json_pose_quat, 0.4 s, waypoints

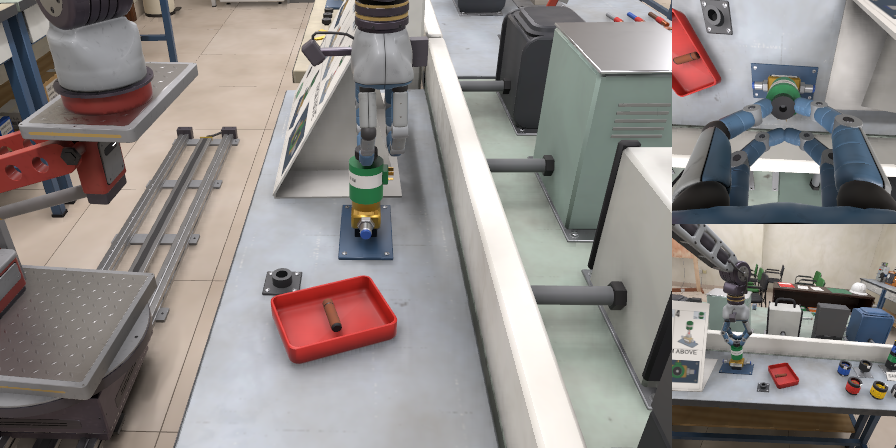R 823 -325 126, 1 -1 -100, -16 99 -1, 21, tips 19 -19 146, 18 18 146, -18 5 141, -18 -5 141. Base. Camera 866 -1019 463, -12 83 -54, 99 13 -2
{"arm": {"position": [0.823, -0.325, 0.126], "rotation": [0.002, -0.083, 0.997, -0.004], "gripper": 0.021, "thumb": [0.019, -0.019, 0.146], "index": [0.018, 0.018, 0.146], "middle": [-0.018, 0.005, 0.141], "ring": [-0.018, -0.005, 0.141]}, "base": [0.000, 0.000, 0.000]}

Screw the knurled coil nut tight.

{"arm": {"position": [0.820, -0.337, 0.126], "rotation": [0.005, 0.273, 0.962, -0.002], "gripper": 0.006, "thumb": [0.019, 0.005, 0.135], "index": [0.018, -0.013, 0.130], "middle": [-0.018, -0.011, 0.132], "ring": [-0.018, 0.011, 0.132]}}
